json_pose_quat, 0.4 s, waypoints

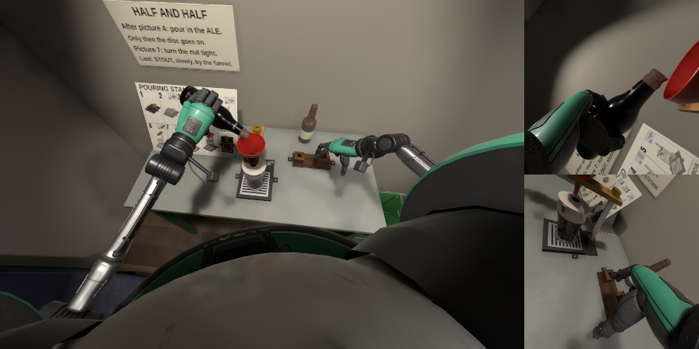R 351 -348 153, -1 1 -100, 87 50 -1, 96, tips 15 -11 123, 23 102 125, 7 104 125, -10 41 66, -22 39 59. L 502 26 345, 86 -24 -46, -24 60 -76, 48, tips 17 -16 124, 21 -79 126, 4 -80 125, -13 -81 121, -27 -89 109. Base. Head -14 60. Camera 68 -16 704, 47 -12 -87, -24 -97 0
{"right": {"position": [0.351, -0.348, 0.153], "rotation": [0.006, -0.500, -0.866, 0.000], "gripper": 0.096, "thumb": [0.015, -0.011, 0.123], "index": [0.023, 0.102, 0.125], "middle": [0.007, 0.104, 0.125], "ring": [-0.010, 0.041, 0.066], "little": [-0.022, 0.039, 0.059]}, "left": {"position": [0.502, 0.026, 0.345], "rotation": [0.414, -0.315, 0.793, -0.316], "gripper": 0.048, "thumb": [0.017, -0.016, 0.124], "index": [0.021, -0.079, 0.126], "middle": [0.004, -0.080, 0.125], "ring": [-0.013, -0.081, 0.121], "little": [-0.027, -0.089, 0.109]}, "base": [0.000, 0.000, 0.000], "head": [-0.240, 1.054]}

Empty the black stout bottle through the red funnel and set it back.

{"right": {"thumb": [0.016, -0.011, 0.123], "index": [0.024, 0.104, 0.125], "middle": [0.006, 0.105, 0.125], "little": [-0.021, 0.039, 0.059]}, "left": {"position": [0.504, 0.029, 0.322], "rotation": [0.289, -0.390, 0.795, -0.364], "gripper": 0.033, "thumb": [0.018, -0.052, 0.113], "index": [0.020, -0.056, 0.121], "middle": [0.004, -0.067, 0.122], "ring": [-0.013, -0.077, 0.121], "little": [-0.027, -0.088, 0.110]}, "head": [-0.239, 1.051]}
